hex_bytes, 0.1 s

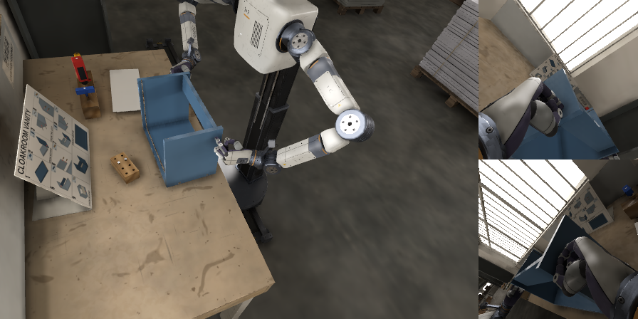R -111 799 1074, 43 0 -90, -90 -1 -43, 0, tips 16 41 102, 20 52 103, 7 46 60, -10 44 54, -22 42 49. L 54 798 752, -70 -5 71, 71 -1 70, 0, tips 21 -44 80, 17 -51 125, 6 -43 74, -10 -40 66, -23 -39 59. Base. Camera 1888, 13 76 63, 99 -16 0

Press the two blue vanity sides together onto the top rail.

800800800800800800FFF800800800800800800800800800800800800800800800800800800800800800FEB80080080080B82B7F4800800800800800800800800800800800800
